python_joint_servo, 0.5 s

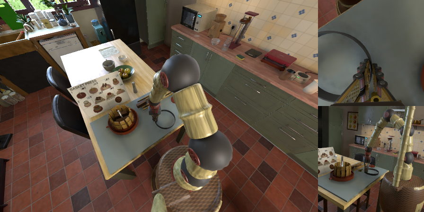R joints -6 10 38 108 2 24 -165, 475 54 62, 0 2 -100, 19 98 2, 5. Torso joints 356. Base. Camera 48 168 911, 53 -19 -83, -33 -94 0
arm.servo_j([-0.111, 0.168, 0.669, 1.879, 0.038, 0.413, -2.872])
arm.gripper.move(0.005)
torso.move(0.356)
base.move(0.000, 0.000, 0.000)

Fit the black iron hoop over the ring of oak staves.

arm.servo_j([-0.232, 0.081, 0.551, 1.853, 0.047, 0.635, -2.758])
arm.gripper.move(0.000)
